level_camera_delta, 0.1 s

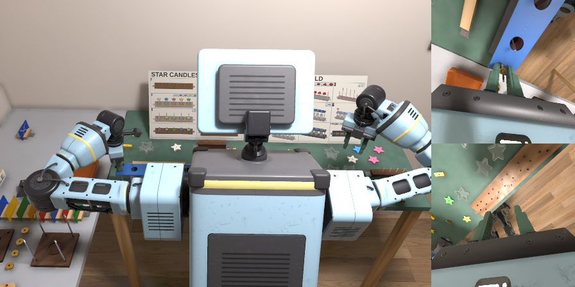R 492 913 959, 0 100 0, 86 0 -52, 44. L -342 1036 980, -1 100 0, 23 0 -97, 15. Base. Camera 1164, 1 68 73, 100 -1 0

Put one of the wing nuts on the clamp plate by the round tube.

R500500500 L500500501500500500510 B500500500
